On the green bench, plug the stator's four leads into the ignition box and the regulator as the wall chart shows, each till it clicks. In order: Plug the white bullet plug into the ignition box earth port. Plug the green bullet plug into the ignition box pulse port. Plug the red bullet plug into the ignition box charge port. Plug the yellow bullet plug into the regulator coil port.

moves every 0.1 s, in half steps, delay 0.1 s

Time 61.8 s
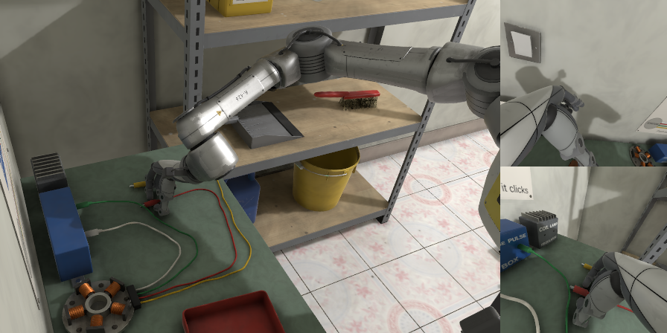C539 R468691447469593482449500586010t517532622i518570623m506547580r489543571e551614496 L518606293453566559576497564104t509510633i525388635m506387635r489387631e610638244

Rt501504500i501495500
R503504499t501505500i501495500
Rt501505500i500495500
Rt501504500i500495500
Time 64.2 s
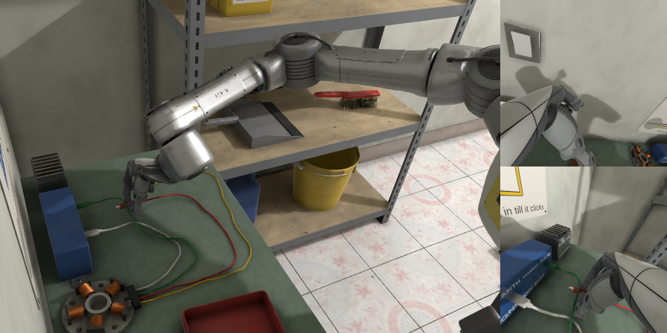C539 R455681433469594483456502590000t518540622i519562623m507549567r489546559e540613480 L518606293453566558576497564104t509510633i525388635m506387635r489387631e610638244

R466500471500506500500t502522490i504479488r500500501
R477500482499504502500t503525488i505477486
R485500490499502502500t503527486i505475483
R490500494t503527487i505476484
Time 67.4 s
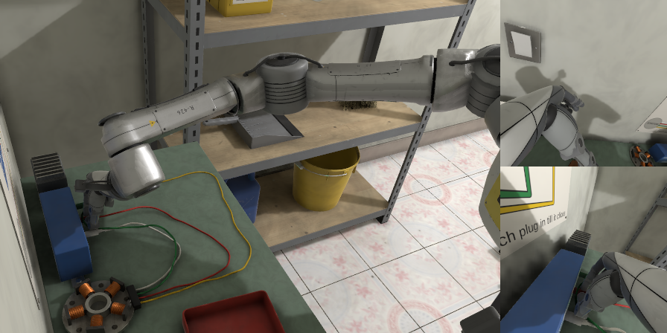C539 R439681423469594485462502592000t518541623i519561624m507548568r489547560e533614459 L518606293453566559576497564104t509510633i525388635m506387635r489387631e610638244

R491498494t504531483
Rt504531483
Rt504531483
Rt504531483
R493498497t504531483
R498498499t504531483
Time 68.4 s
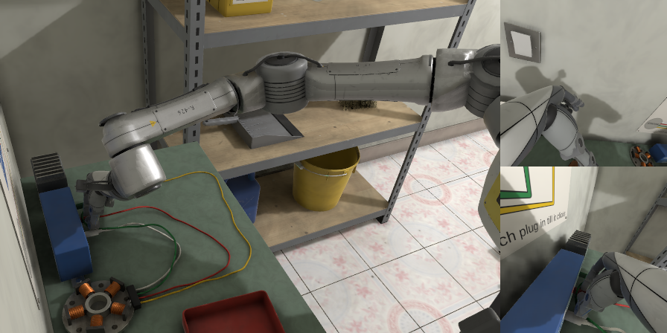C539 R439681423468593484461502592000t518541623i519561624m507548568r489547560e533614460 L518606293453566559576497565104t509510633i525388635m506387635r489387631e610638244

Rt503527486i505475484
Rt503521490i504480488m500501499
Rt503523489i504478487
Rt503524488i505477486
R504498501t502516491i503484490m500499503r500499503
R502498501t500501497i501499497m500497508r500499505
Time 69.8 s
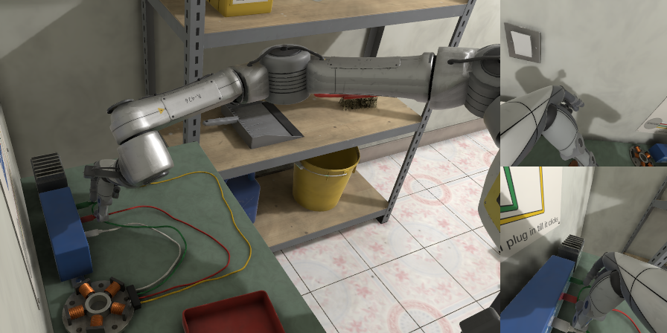C539 R444676431466593485463502593017t516527622i517574624m507547580r489543571e536612471 L518606293454566559576497564104t509510633i525388635m506387635r489387631e610638244

R556500576500506504500t500503500i500497500m500500501r500500501
R555508578500506504500t500504499i501496499m500501500r500501500
R555516578499506504500t499496502i499504502m500501502r500500501
R552520575499506504500
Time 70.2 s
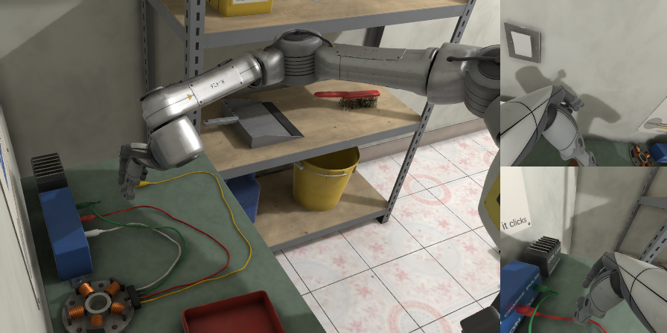C539 R456677447462591486467501594008t517533621i518568623m507547579r489544571e545611488 L518606293453566559576497564104t509510633i525388635m506387635r489387631e610638244

R547522564500506504500m500500501
R539520552t500499500
R528516537499504502500
R520514525499504502500
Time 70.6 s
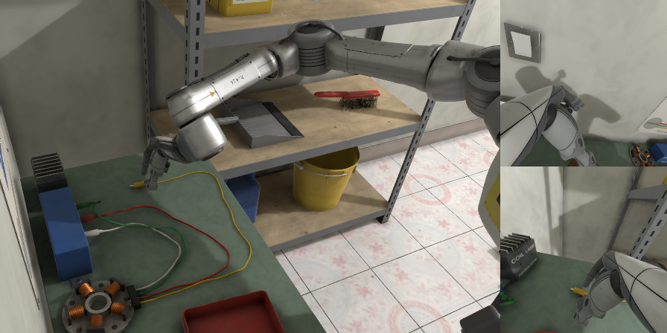C539 R464682459459590487470500595012t516531622i518571624m507547580r489543571e552611498 L518606293453566559576497564104t509510633i525388635m506387635r489387631e610638244

R513510516
R509506510500502500500
hold
hold
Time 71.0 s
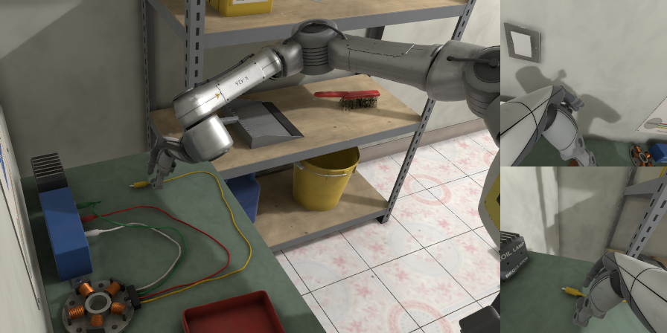C539 R466684461458590487472500596012t516531622i518571624m507547580r489543571e553612500 L518606293453566558576497564104t509510633i525388635m506387635r489387631e610638244

R502498501
hold
R500498500
R488498502501498498500
R480504503502494494500
R476518501503492493500
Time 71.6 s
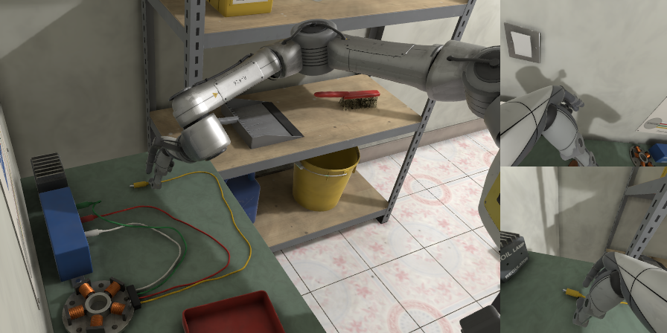C539 R463684461460591487470500595012t516531622i518571624m507547580r489543571e552612499 L518606293453566558576497564104t509510633i525388635m506387635r489387631e610638244

R476528501504492491500
R485526500503494493500
R496518500501496496500
R502510501
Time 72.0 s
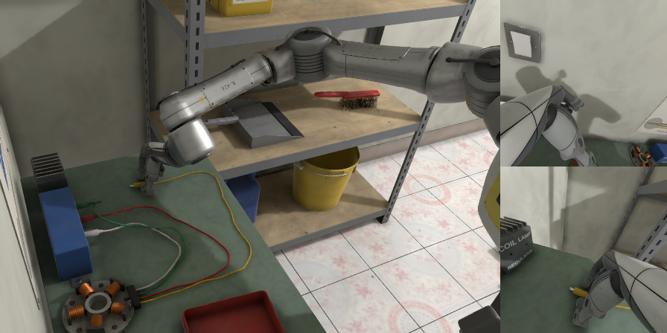C539 R459690462466593488466500594012t516531622i518571624m507547580r489543571e550614495 L518606293453566558576497564104t509510633i525388635m506387635r489387631e610638244

R502506501
hold
hold
hold
hold
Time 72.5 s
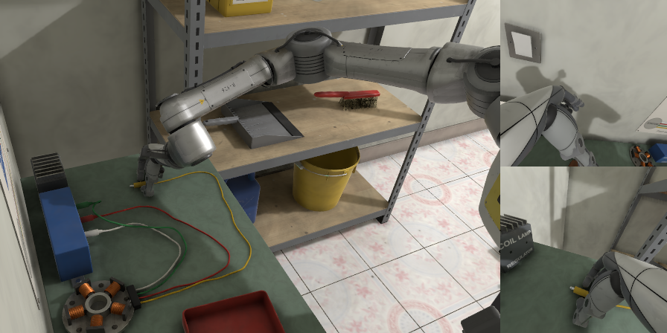C539 R459691462466593488465500594012t516531622i518571623m507547580r489543571e550614495 L518606293453566559576497564104t509510633i525388635m506387635r489387631e610638244

Rt500501500i500499500
Rt501504500i501495500
hold
Rt500504500
Rt501504501i500496501
Ri500496501
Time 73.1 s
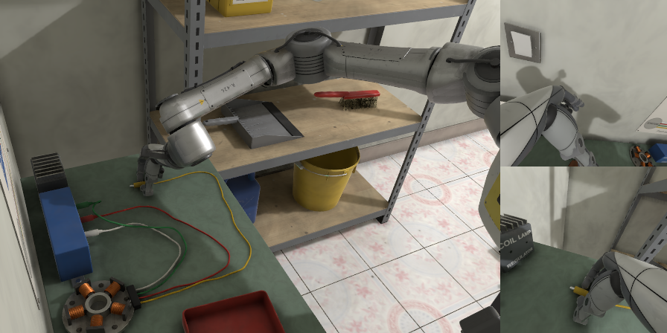C539 R459691462466593487465500594006t517535622i519566623m507547580r489543571e550615495 L518606293453566559576497564104t509510633i525388635m506387635r489387631e610638244

Rt501504501i500496501
Rt501505500i500495500
Rt500501500i500499500
Rt501511496i502489495m500500498r500500499
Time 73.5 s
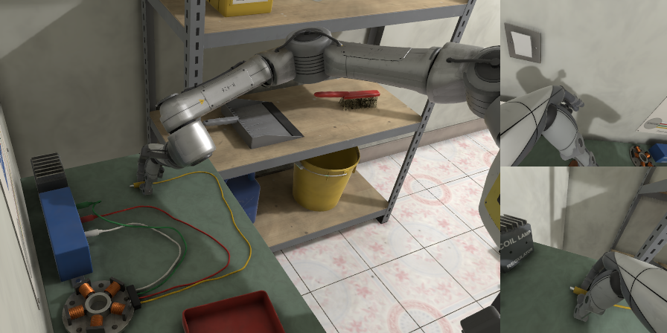C539 R459691462466593488465500594000t518538623i519563624m507547580r489543571e550614495 L518606293453566558576497564104t509510633i525388635m506387635r489387631e610638244

Rt502521490i504479487m500500496r500500497
Rt503529485i506473481
Rt503528486i505474482m500500497r500500497
Rt503528486m500500497r500500497
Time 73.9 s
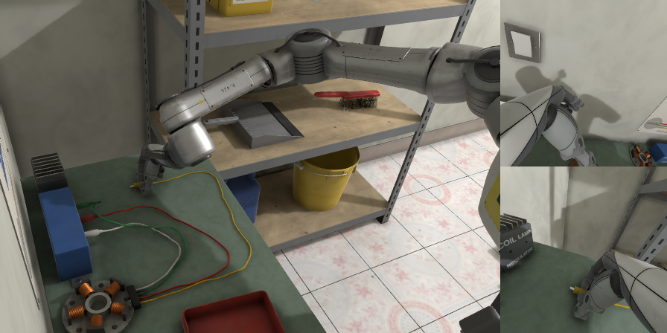C539 R459691462466593487465500594000t518540621i520561622m507547576r489543568e550615495 L518606293453566558576497564104t509510633i525388635m506387635r489387631e610638244

Rt503528486m500500497r500500497
Rt503528486i505475483m500500497r500501497
Rt503528486m500500497r500501497
R503498499t503527486m500500497r500501497
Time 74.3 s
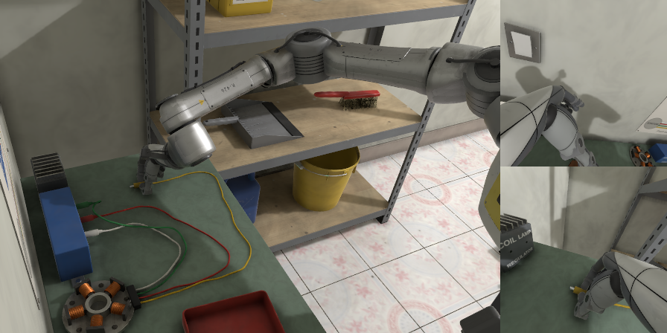C539 R459691462466593487465500594000t518540621i520561622m507547573r489544564e550615495 L518606293453566558576497564104t509510633i525388635m506387635r489387631e610638244

R500488500t503527486m500500497r500501497
R494476498t503525488i505476485m500501497
R477462493500496500500t502520491i504481489m500501497r500501498
R455456488t501515494i502486493m500501497r500501498
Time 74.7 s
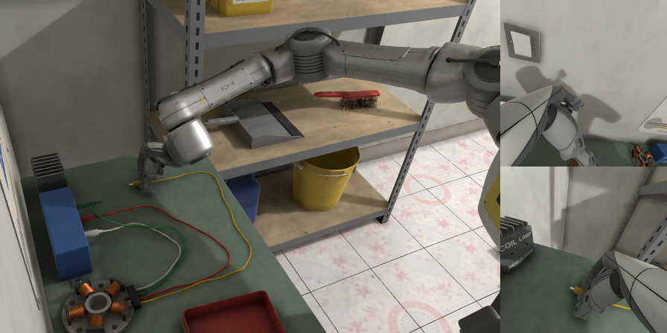C539 R458688461466593487465500594000t518540621i519561622m507548569r489545561e549613494 L518606293453566558576497564104t509510633i525388635m506387635r489387631e610638244

R431464483500494500500t501512496i502488495m500501498
R416476477500494500500t501514495i503487493m500501500r500501499
R427488477500496500500t501517493i503483491r500501500
R445496480501496503500t502520491i504481488m500500501
